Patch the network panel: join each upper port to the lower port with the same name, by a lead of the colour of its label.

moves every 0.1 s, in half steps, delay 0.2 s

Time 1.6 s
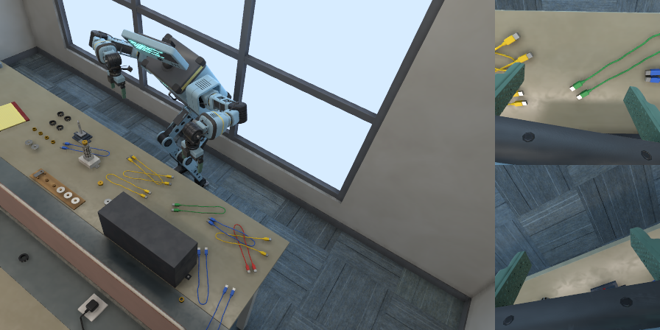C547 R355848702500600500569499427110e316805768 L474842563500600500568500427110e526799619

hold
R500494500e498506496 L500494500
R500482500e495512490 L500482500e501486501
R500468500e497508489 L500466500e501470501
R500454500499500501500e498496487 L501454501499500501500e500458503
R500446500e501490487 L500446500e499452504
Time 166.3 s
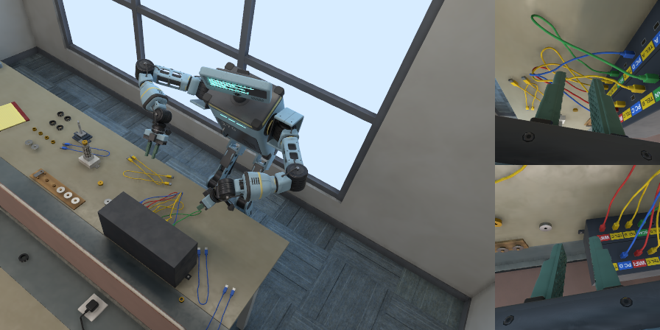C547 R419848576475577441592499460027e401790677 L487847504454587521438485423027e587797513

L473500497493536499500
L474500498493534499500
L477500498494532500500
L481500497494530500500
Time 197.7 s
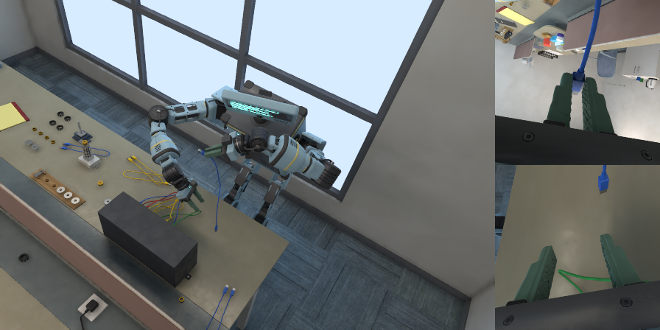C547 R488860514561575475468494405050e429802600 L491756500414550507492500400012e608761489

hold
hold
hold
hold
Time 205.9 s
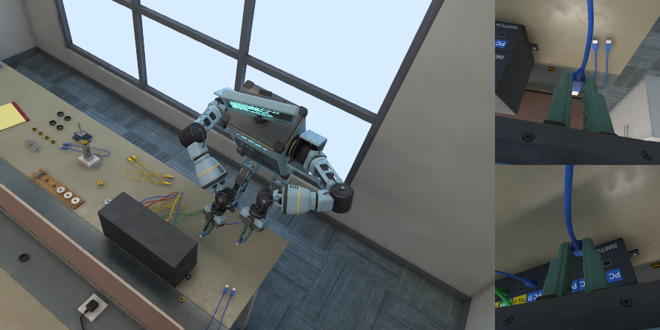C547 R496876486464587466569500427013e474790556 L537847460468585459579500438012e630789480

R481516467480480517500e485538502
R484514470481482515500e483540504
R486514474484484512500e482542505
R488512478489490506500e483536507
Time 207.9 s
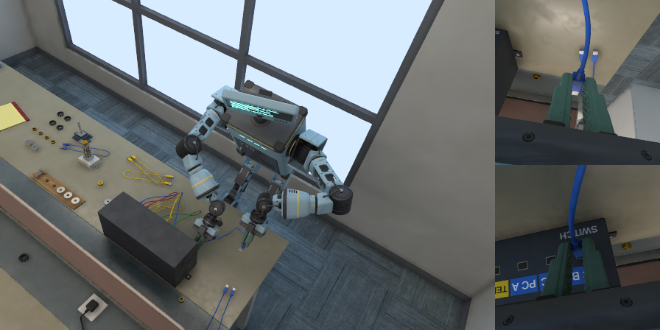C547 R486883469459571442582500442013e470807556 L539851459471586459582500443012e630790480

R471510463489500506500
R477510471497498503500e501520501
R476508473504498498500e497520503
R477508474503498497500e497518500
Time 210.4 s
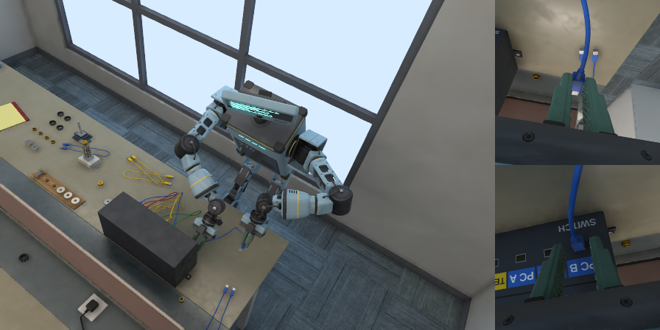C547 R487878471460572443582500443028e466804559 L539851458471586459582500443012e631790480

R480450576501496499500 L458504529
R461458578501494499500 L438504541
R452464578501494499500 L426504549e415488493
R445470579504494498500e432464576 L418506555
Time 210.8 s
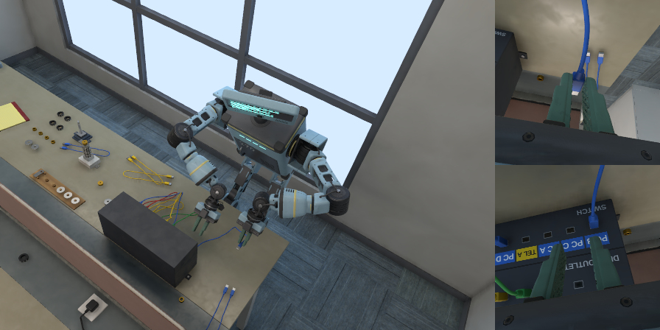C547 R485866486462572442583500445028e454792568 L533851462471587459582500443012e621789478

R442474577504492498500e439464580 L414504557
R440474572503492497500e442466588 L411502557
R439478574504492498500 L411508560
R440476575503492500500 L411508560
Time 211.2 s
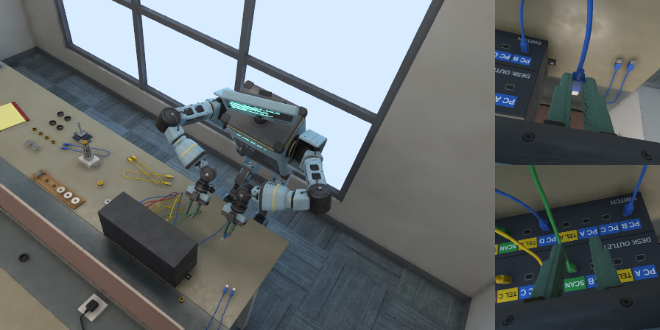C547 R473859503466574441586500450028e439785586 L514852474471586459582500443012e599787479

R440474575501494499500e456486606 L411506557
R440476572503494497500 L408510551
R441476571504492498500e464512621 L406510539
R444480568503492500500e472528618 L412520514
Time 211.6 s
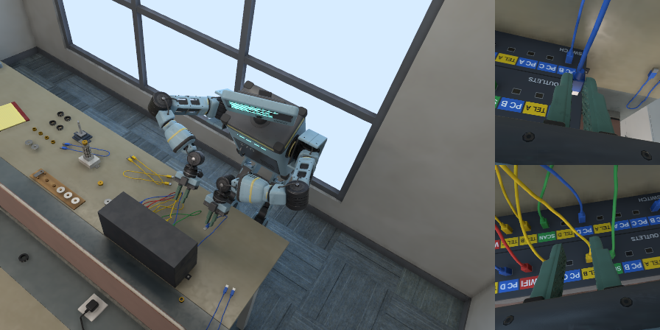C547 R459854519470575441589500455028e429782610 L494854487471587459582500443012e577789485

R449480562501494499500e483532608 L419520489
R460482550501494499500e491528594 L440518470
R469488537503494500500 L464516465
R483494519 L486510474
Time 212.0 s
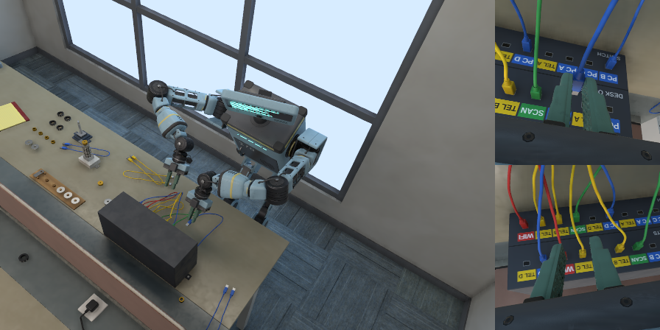C547 R447849534474576441592499460028e425788634 L475858489472587459582500443012e563795492

L497502489
hold
hold
L491498489500498500500
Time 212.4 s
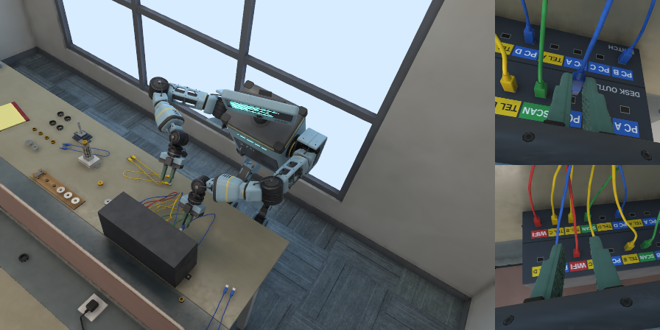C547 R444848538476577441592500462028e425789638 L472860485471587459582500443012e562796492

L483498477
L485500478
L488500484
L489500485
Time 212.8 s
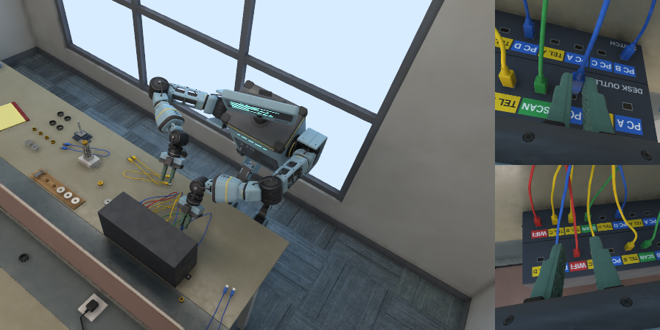C547 R444848538475577441592500462028e425789638 L470859482472587459582500443012e560797493

L489502485499500501500e492498506
L486502479497500503500
L485502475494500503500
L484504472492500506500
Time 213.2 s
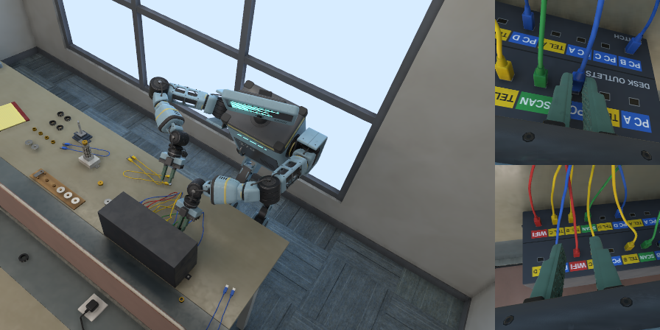C547 R444848538475577441592500462028e425789638 L468860479472587459582500443013e558798495

L483506474490500508500
R497502497 L484506472496500504500
L486504474503500500500
hold
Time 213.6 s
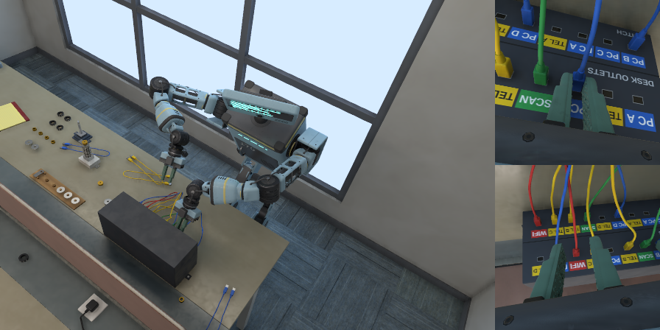C547 R445847538475577441592500462028e425789638 L467860478471586457582500443013e558799495

hold
L486504477
hold
hold
L483504474
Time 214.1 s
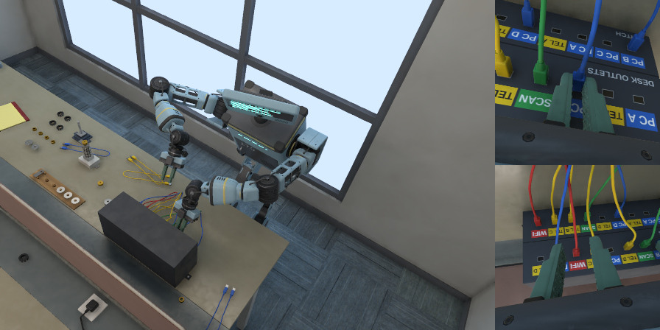C547 R444847538475577441592500462028e425789638 L467860478473588461582500443012e557799496

L483504471
hold
hold
L492502488497500503500
L499500499499500501500
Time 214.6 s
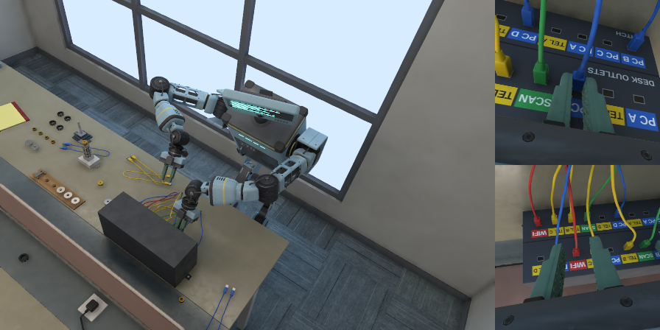C547 R445847538475577441592500462028e425789638 L467860478473588461582500443013e557799496

L499498501
L497498500500500500514
hold
L499500499
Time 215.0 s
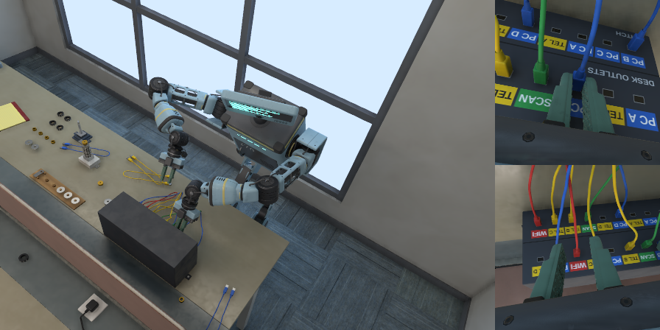C547 R444848538475577441592500462028e425789638 L467859478474588461582500443015e557799495

hold
R500498500500498500500 L501498501
R497488500500488500500 L506478511
R496478502503478500500 L515456519e514462494
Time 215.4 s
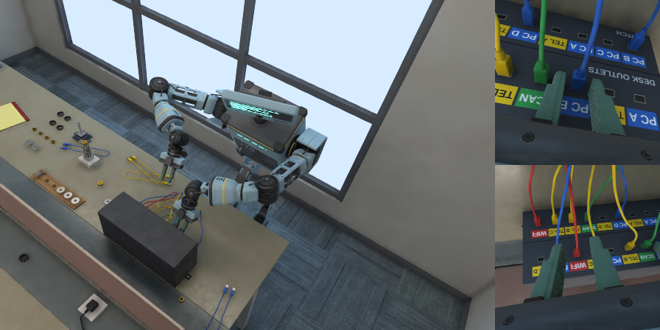C547 R444848538476577441593500462028e425789639 L467859478473588461582500443027e557799495

R494468503504472501500e503504530 L532440524
R493462502504468501500e503506530 L551436522
R490458502504466501500 L573450512497502500500
R490452502504464501500 L591466498496506502500
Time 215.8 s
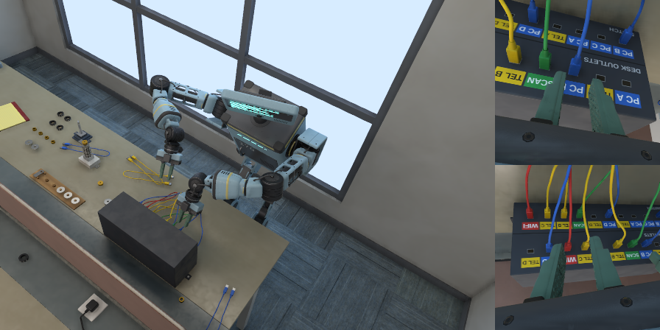C547 R442840538490579439599501485028e426789645 L475846483473588460582500443027e564789492

R490452505504462501500 L601484486496508504500
R488454505504462501500e501508511 L604498481496508504500
R483456507504462504500 L604508478494508503500e607496468
R481458509504462504500 L601508475493508505500e608498476
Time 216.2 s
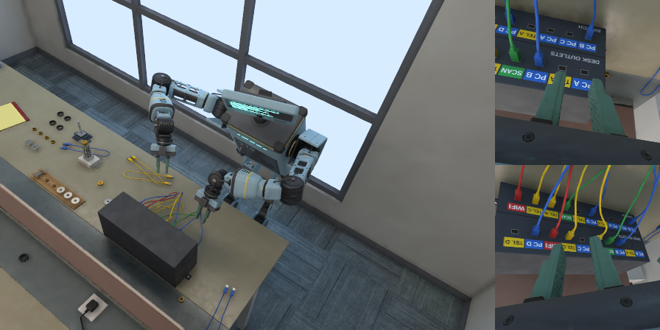C547 R440830539504580440600502510028e426789649 L495843480468585459579500439027e585785483

R479456508504462504500 L601510475495508506500e614508481
R476460508504464504500 L602510476496508504500e621514488
R472466510504464504500 L602512474494508503500e620516498
R467468513504462504500 L599510474493508505500e622520508
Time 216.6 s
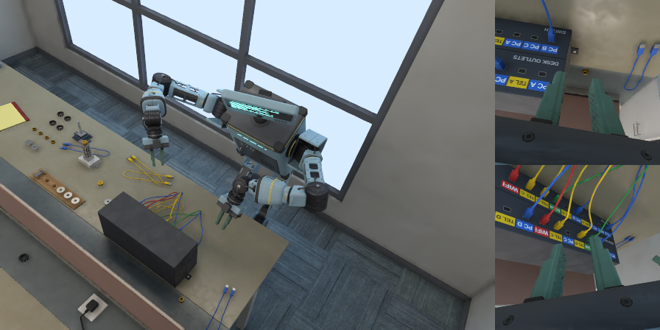C547 R436821541518582446593504538028e426788648 L517845475462582457575500434027e611786478

R463474515504462504500 L592508478495508506500e620526517
R461480513502464504500 L585508480495508506500e609524526
R457486515502464504500 L570508482496508504500
R454492518503462506500 L552504487496506504500
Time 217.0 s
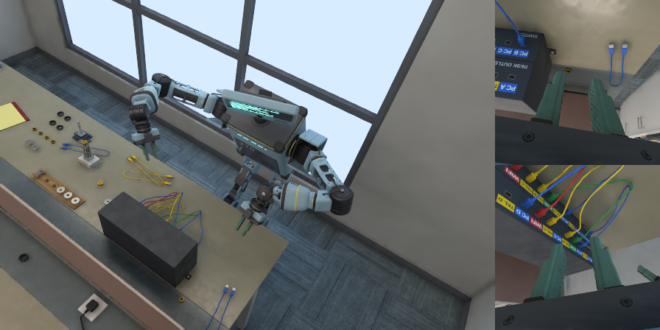C547 R428815544530584455578505562028e426787643 L538847470456578456571500429027e637791482

R453496517503462506500 L528502493
R453502517502464504500
R453508517502464504500
R453512517502464504500
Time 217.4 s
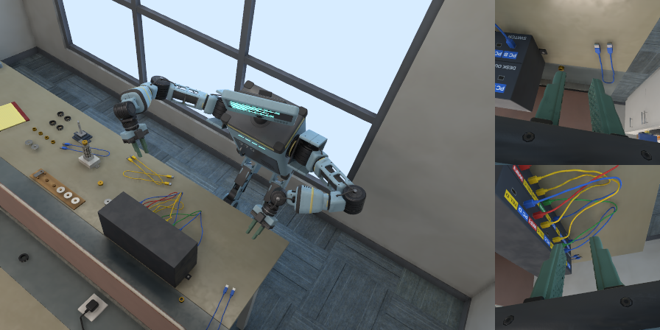C547 R418814548539586466557507582028e425786636 L545848468453576456569500427027e647794485

R456516516500462506500e502492462
R457520518500462506500e502492459
R458524516500464506500e502502459
R460532515500464506500e502508456
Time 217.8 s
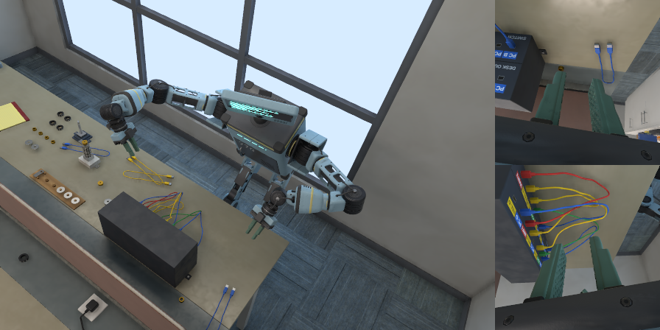C547 R408817552544587478531508595028e425785627 L545848468453576456569500428027e646794485

R464534513500462506500
R467536513500462506500
R472538513499464504500
R476536511497466503500
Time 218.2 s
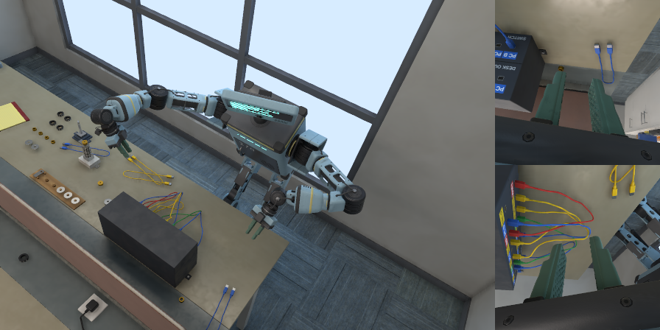C547 R400824555545589490503509600028e426788617 L545848468453576456569500428027e646794485

R481530509499470504500
R486524506499476504500
R492512503499486501500
R497504500499494501500
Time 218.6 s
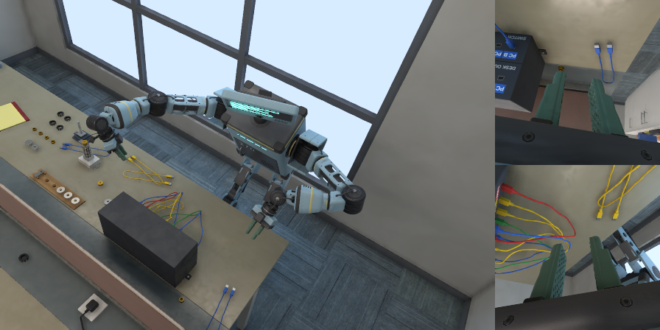C547 R395831557544590499481511598028e427791611 L545848468453576456569500428027e646794485

hold
hold
R500498500
B501502503
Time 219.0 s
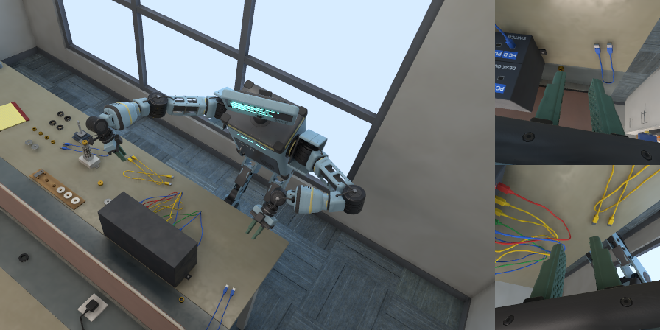C547 R395832557543590499478511597028e427791610 L545848468453576456569500428027e646794485

B502506510
B504511517
B506516523
B507520529
B508524535
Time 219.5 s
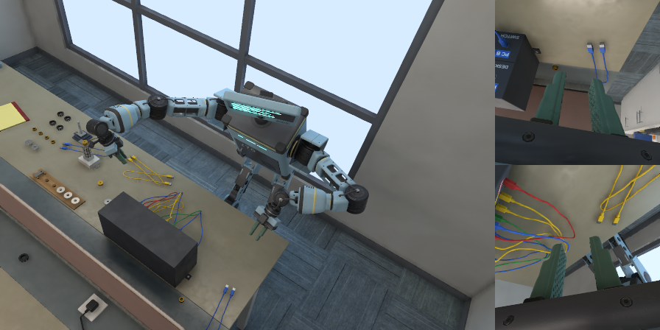C547 R399832548544590501475511596028e430791600 L552847465455576454572500430027e655794485

B509527540
B510530544
B511532548
B511534552
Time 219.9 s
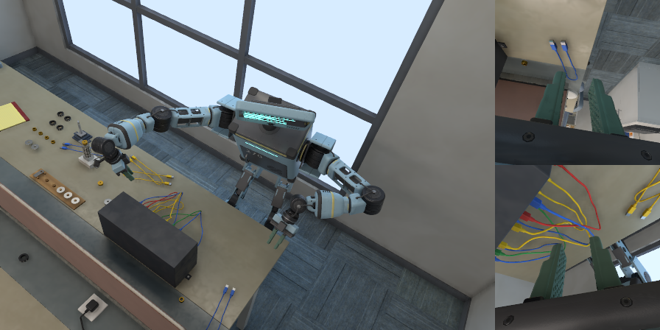C547 R414832520543590506464511593028e440791573 L576848455460576449579500439027e677794487

B511536554
B512538555
B512538555
B512537555
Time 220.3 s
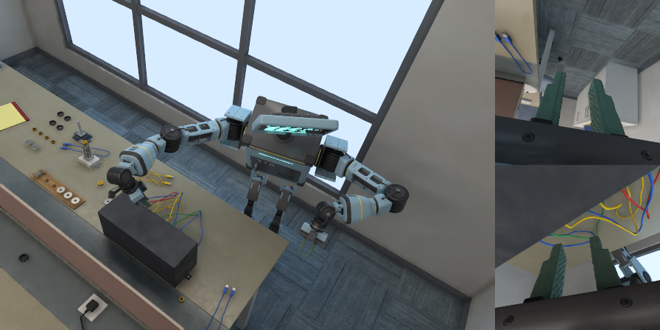C547 R441832484542590513450511586028e458791540 L611848445469576443588500452027e706794494

B512536554
B511535553
B511534550
B510531546
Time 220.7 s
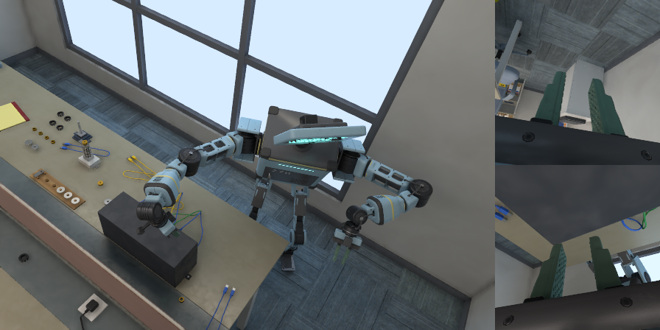C547 R475832451539590520436511576028e482791509 L649848441479576439595500468027e735794505

B509528542
B508525537
B508521532
B506517526
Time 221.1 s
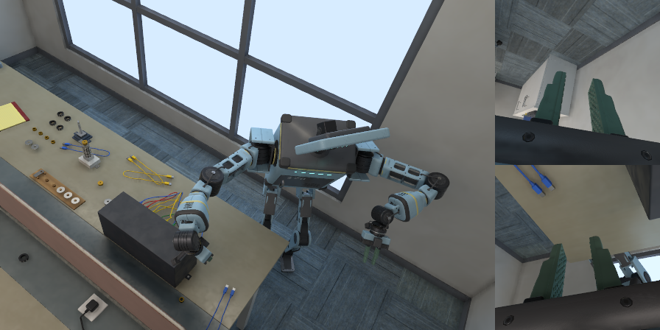C547 R507832428536590525426511566028e505791488 L681848443488576437598500481027e755794518

B505513519
B503509512
B501504506
hold
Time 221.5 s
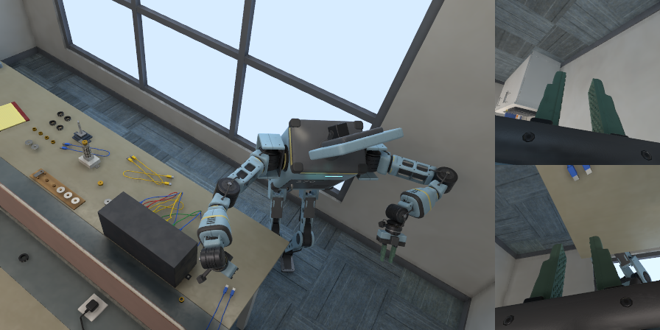C547 R525832418534590527421511561028e516791479 L697848446492576436599500488027e765794524

hold
hold
hold
hold
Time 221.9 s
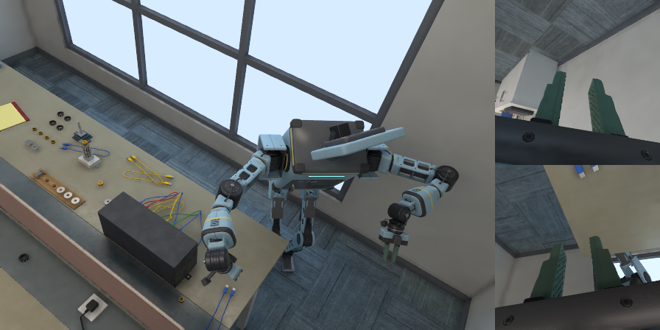C547 R526832418534590527421511560028e516791479 L698848446493576436599500489027e765794525

hold
hold
R500526500
R500554500
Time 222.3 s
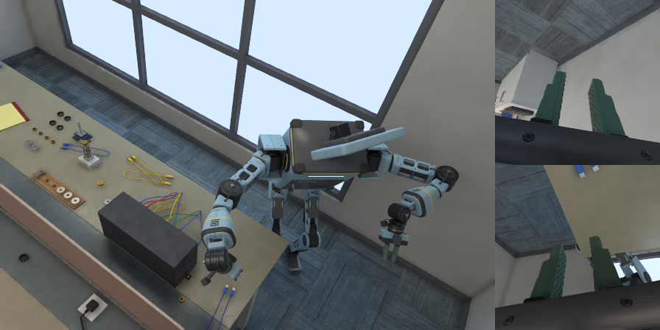C547 R526832418534590527421511560028e517791479 L698848446493576436599500489027e765794525

R499580501
R499596501
R497606503e492540503
R499606501
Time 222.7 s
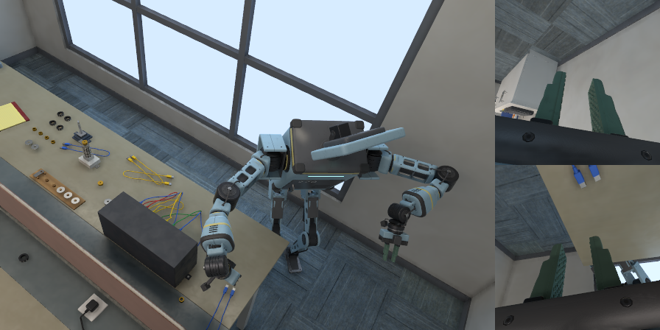C547 R526848418534590528421511560028e514799480 L698848446493576436599500489027e765794525

R499604501
R499602501
R499582501
R500558500
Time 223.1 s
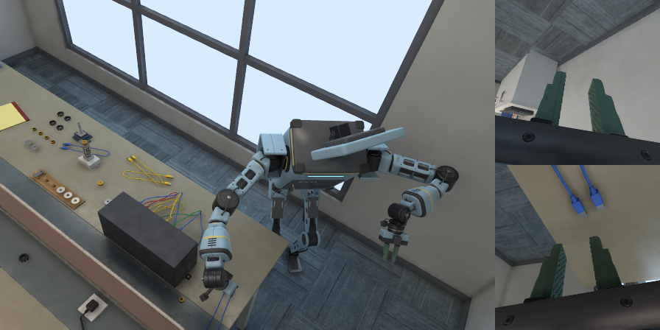C547 R526871418534590528421511561028e515809479 L698848446493576436599500489027e765794525

R500528500
R500508500
hold
R500500500
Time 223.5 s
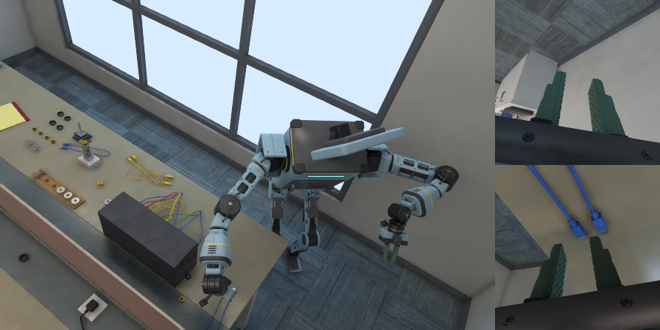C547 R526879418534590527421511561028e517813478 L698848446493576436599500489027e765794525

R501502501500500500497
R515514511500496500500
R525530520501492499500
R524540521503492497500e496510504
R518542516501492499500
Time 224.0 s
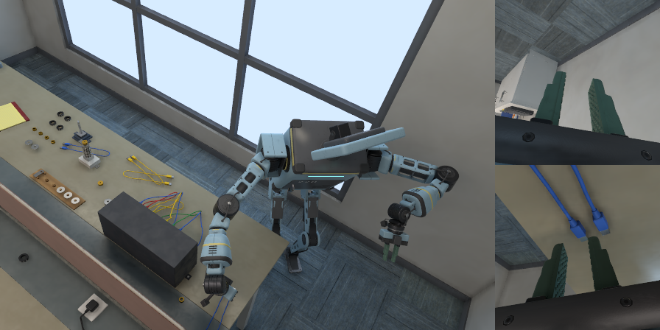C547 R529882420533590529419511558025e515814480 L698848446493576436599500489027e765794525

R512538508
R503532503
R499518501
hold
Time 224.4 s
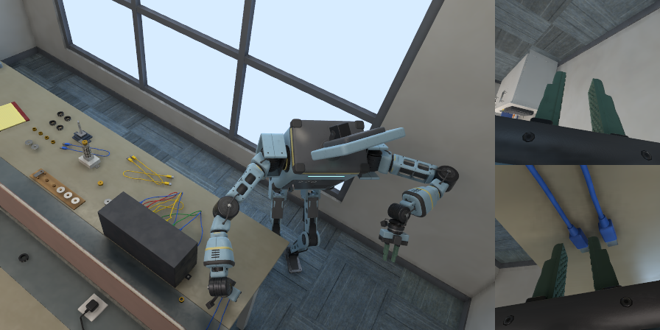C547 R531891423533589530418511555025e516818479 L698848446493576436599500489027e765794525

R500500500
hold
R500500500501500501475
R500500500
hold
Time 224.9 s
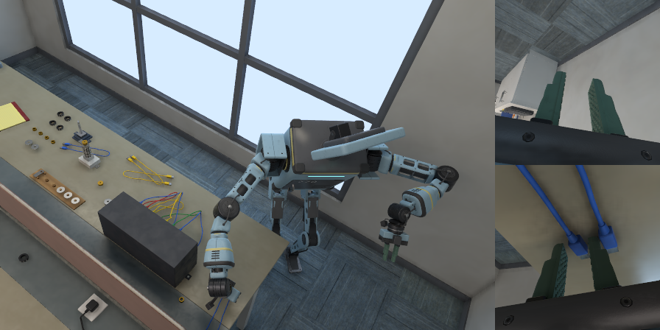C547 R531891423533590530418511556025e516818479 L698848446493576436599500489027e765794525

hold
R500498500 L501500499500500500523
R499480501 L506502497506494500500
R497456500 L514506494514488499500
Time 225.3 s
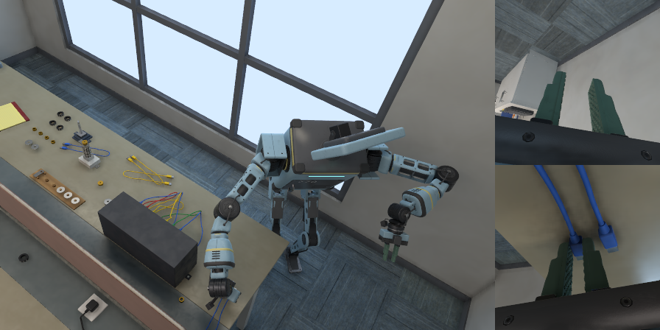C547 R531891423532590531418511556013e517818479 L698848446493576436599500489027e765794525

R497432500 L519506491518486498500
R500414500501500499500 L524508489520484499500
R501400499503506497500e483450509 L525510487521482500500
R501394499506512497500e489446506 L525512485521480500500
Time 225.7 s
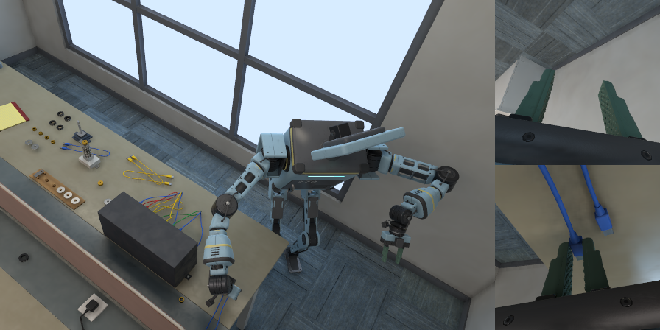C547 R531880423532590531418511556013e512811481 L701849445499583444600500497050e763792521

R503390500507518495500 L520512481521480500500
R503390500508520497500 L514510478523482502500
R507390498510520495500 L505510477521482503500
R514390499508522494500 L493512478521482503500
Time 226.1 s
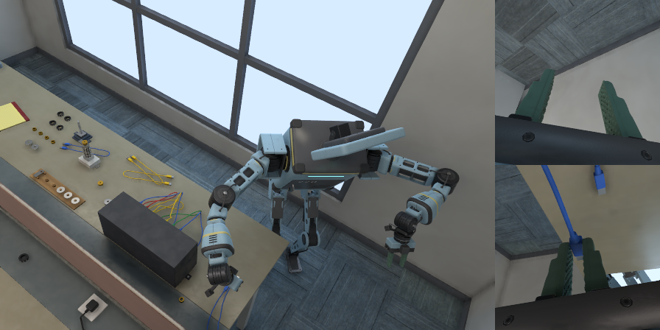C547 R531856423538588530424510564013e509801483 L706851441505591459599500512050e759790514

R523392499508522494500e502458504 L485510481521480503500
R531394501508522494500e506456503 L479508484522480506500
R544398502508522494500e507458501 L475506486520482507500
R555404501507522493500 L474506487520482507500
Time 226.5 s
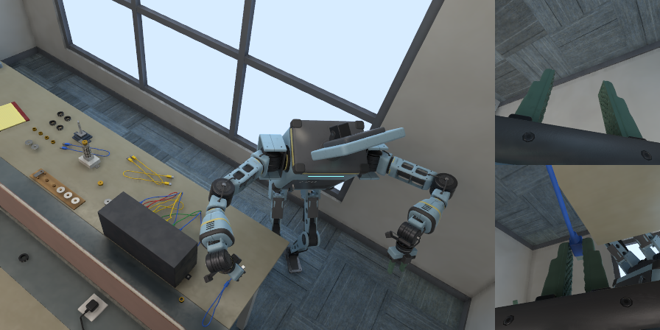C547 R535832423546584529436509576013e510792484 L704853436507597476596500527050e751789505

R567408501507522493500 L473504489520482507500
R575418503507522493500 L470506492520482507500e463498466
R585428504505522491500 L467504492519480509500
R592436505505522491500e507474501 L468502493519480509500
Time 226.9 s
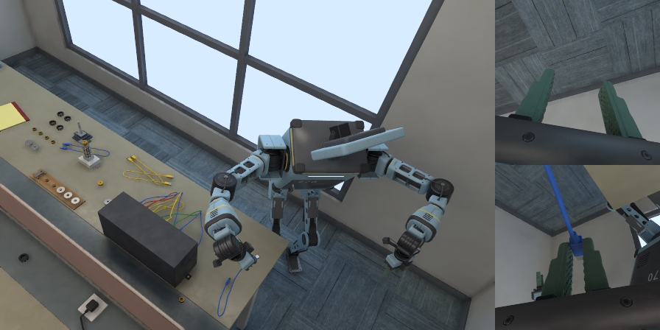C547 R548811423555580525450507586013e512785485 L698855434503600492592500540050e743789497

R598444505505522491500e507474504 L468502493520482510500
R602452503505522491500e510480501 L467504492519482512500
R604458505504522490500e511484497 L467506492516482512500
R604458505504522490500e514482496 L467504495516480512500
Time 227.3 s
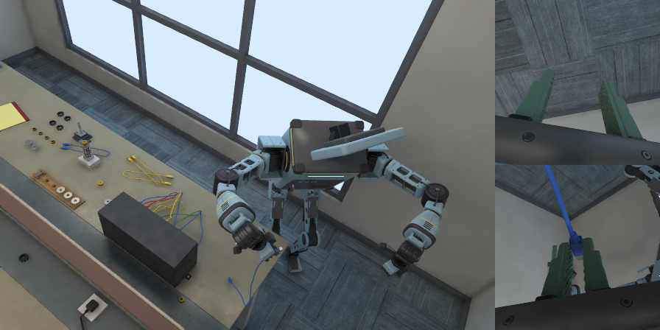C547 R568797425563576519465506594013e513780485 L691855432495600507585500553050e736791490

R604458505502522491500e519486491 L467502495518480513500
R604458505502522491500e523492486 L467504495516482515500
R605458503502522489500e526488486 L464506495516482515500
R605458503502522489500e531476490 L463504496516482515500
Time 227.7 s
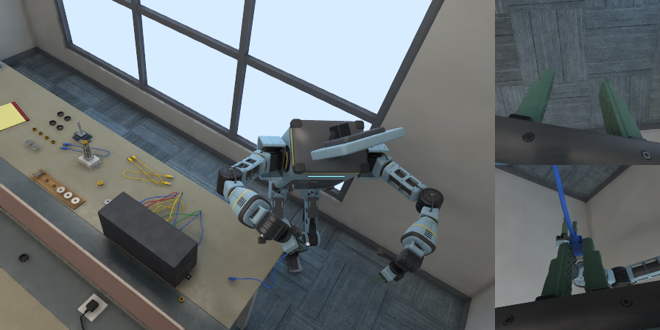C547 R592788426570571510481505598013e518777483 L684856431484597519576500565050e730795486

R604458505501524490500e533474490 L464504498515482516500
R604458505501524490500e539484484 L466506499515480516500
R604456505501522490500 L465504500514480518500
R602458503501522490500 L463506502514482518500
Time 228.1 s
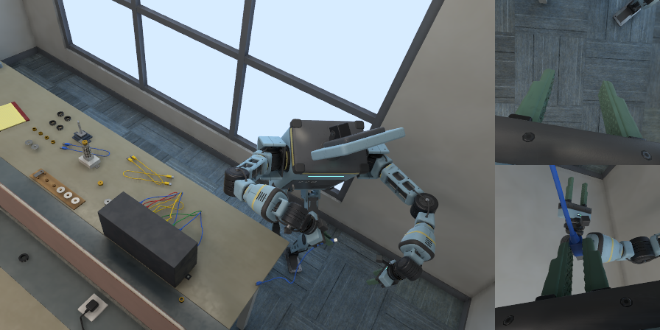C547 R615778427576565498499503600013e526772480 L676857430469591527566500575050e726799484

R602456503499522489500 L465506503512482516500
R602458503499522489500e557458500 L465506506511480518500
R601458502499522489500e563452505 L469508510511480518500
R599456503498524490500e568462502 L472506510511482518500
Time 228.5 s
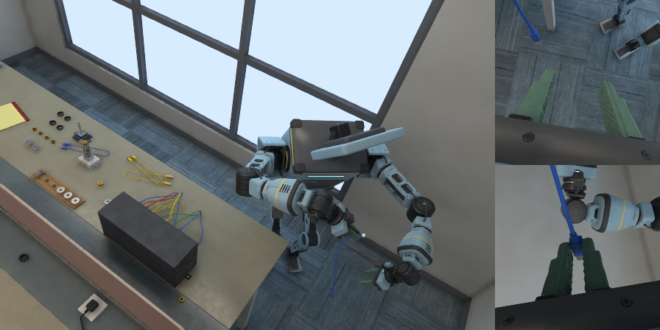C547 R638769428579559486516502599013e538765478 L668858430453583531555500584050e726805483

R595460502498522490500e569472501 L476506508509484517500
R587462503498520490500e567470507 L482504505506488514500
R569468501497518492500e557476508 L492502503503494508500
R552476502498516493500e544486505
